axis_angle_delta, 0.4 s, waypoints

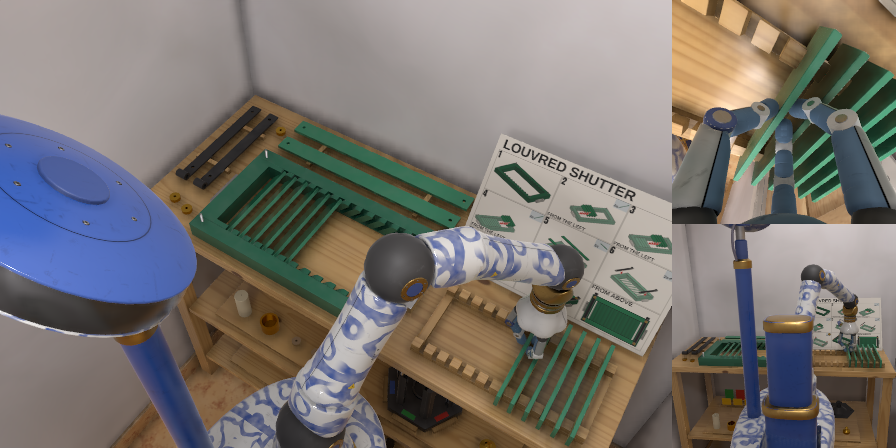R 465 -216 53, 0 0 -100, 3 -100 0, 12, tips 0 -14 147, 12 7 147, -12 7 147. Base. Camera -253 -302 1220, 50 37 -78, 57 -82 -3

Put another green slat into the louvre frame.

position: 0.0 0.0 0.0; gripper: 0.3; thumb: 0.0 0.3 -0.2; index: -1.0 -0.6 -0.3; middle: 0.5 -0.2 -0.3
base: 0.0 0.0 0.0
